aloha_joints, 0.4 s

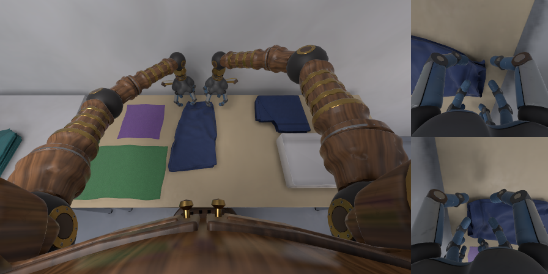R joints 15 80 -118 59 98 -60 -96, 802 -82 881, -1 5 -100, -76 64 4, 75, tips 0 -47 179, 46 0 179, 0 48 179, -47 0 179. L joints 19 63 -84 56 67 -77 -94, 817 98 874, 0 -5 -100, 67 75 -4, 73, tips 0 47 179, 48 0 179, 0 -46 179, -47 0 179. Torso joints 480. Base. Camera 105 -2 1705, 46 -1 -89, -3 -100 0
[0.328, 1.093, -1.471, 0.969, 1.162, -1.348, -1.648, 0.37, 0.000, 0.047, 0.179, 0.048, 0.000, 0.179, 0.000, -0.046, 0.179, -0.047, 0.000, 0.179, 0.268, 1.403, -2.059, 1.036, 1.719, -1.041, -1.680, 0.38, 0.000, -0.047, 0.179, 0.046, 0.000, 0.179, 0.000, 0.048, 0.179, -0.047, 0.000, 0.179, 0.480, 0.000, 0.000, 0.000]

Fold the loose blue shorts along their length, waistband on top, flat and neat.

[0.308, 1.089, -1.467, 0.941, 1.161, -1.335, -1.654, 0.28, 0.000, 0.035, 0.177, 0.034, 0.000, 0.176, 0.000, -0.033, 0.176, -0.033, 0.000, 0.176, 0.200, 1.356, -2.031, 0.910, 1.731, -1.047, -1.701, 0.25, 0.000, -0.032, 0.175, 0.028, 0.000, 0.174, 0.000, 0.029, 0.174, -0.029, 0.000, 0.174, 0.480, 0.000, 0.000, 0.000]
